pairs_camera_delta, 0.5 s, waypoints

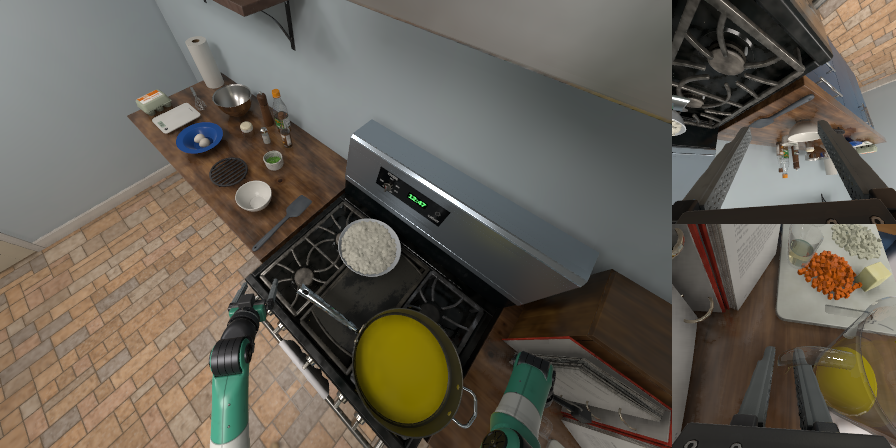R 551 545 620, 37 84 40, -72 53 -45, 21. L -228 183 673, -9 -32 94, -99 10 -6, 80. Base. Camera 841, 0 -47 -88

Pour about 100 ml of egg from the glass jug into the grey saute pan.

R: position x=-1 y=-3 z=-2 rotation rx=-0.2 ry=+0.0 rz=+0.0 grip=+13 | L: position x=+0 y=+0 z=+0
